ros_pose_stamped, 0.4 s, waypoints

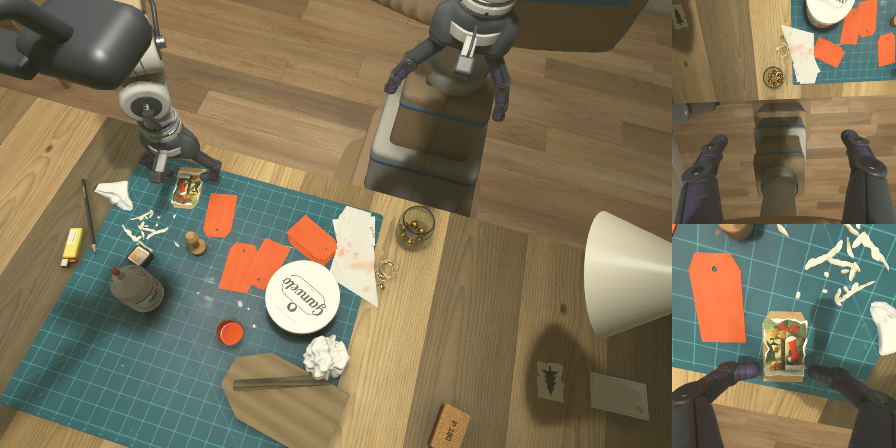R 377 -434 17, 0 -1 -100, 21 -98 1, 48, tips 0 -33 130, 0 32 131. L 283 -29 280, 0 0 -100, 0 -100 0, 126, tips 0 75 146, 0 -74 147. Camera 709 -75 716, -42 -8 -90, -29 96 4
right_pose: {position: {x: 0.3769, y: -0.4340, z: 0.0173}, orientation: {x: 0.995, y: 0.104, z: 0.000, w: 0.003}}
right_gripper: {position: 0.0477}
right_thumb: {thumb_x: 0.0000, thumb_y: -0.0326, thumb_z: 0.1304}
right_index: {index_x: 0.0000, index_y: 0.0317, index_z: 0.1306}
left_pose: {position: {x: 0.2829, y: -0.0291, z: 0.2796}, orientation: {x: -1.000, y: 0.000, z: 0.001, w: 0.001}}
left_gripper: {position: 0.1261}
left_thumb: {thumb_x: 0.0000, thumb_y: 0.0746, thumb_z: 0.1460}
left_index: {index_x: 0.0000, index_y: -0.0740, index_z: 0.1466}

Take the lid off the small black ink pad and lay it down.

right_pose: {position: {x: 0.3767, y: -0.4341, z: 0.0525}, orientation: {x: 0.995, y: 0.104, z: -0.001, w: 0.003}}
right_gripper: {position: 0.0478}
right_thumb: {thumb_x: 0.0000, thumb_y: -0.0327, thumb_z: 0.1306}
right_index: {index_x: 0.0000, index_y: 0.0317, index_z: 0.1305}
left_pose: {position: {x: 0.2829, y: -0.0290, z: 0.2796}, orientation: {x: -1.000, y: 0.000, z: 0.001, w: 0.001}}
